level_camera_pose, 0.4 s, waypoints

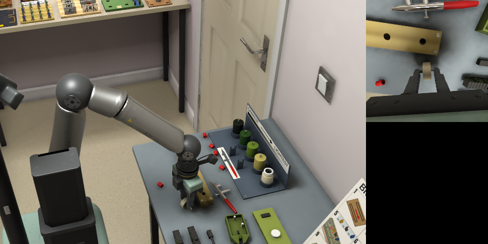R 22 1204 1077, 0 100 0, 51 0 -86, 29. Base. Camera 1241, 1 63 77, 100 -1 0
R506801519500600500551500414029 B500500500

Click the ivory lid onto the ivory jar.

R506800519500600500551500414029
